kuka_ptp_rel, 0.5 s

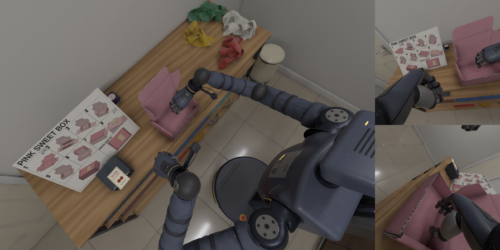R joints 62 11 -43 74 66 -77 -57, 639 14 926, 36 3 -93, -6 100 0, 45, tips 15 19 124, 22 84 127, 4 75 126, -12 75 122, -27 77 110. L joints 61 61 -27 131 69 -103 76, 459 251 1071, 10 -29 -95, -95 -31 0, 4, tips 15 -37 125, 21 -56 125, 4 -57 126, -12 -57 122, -27 -59 109. Torso joints 629. Base. Camera 310 287 1749, 26 -25 -93, -76 -65 -4

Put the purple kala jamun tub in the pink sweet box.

R: PTP_REL {A1 2.23, A2 1.03, A3 5.28, A4 1.73, A5 6.73, A6 -9.98, A7 16.99}
R: GRIP(40.7)
R: SET_index({index_x -0.7, index_y -4.8, index_z -0.4})
L: PTP_REL {A1 -0.07, A2 0.02, A3 0.01, A4 0.00, A5 -0.03, A6 0.05, A7 -0.02}
L: GRIP(4.6)
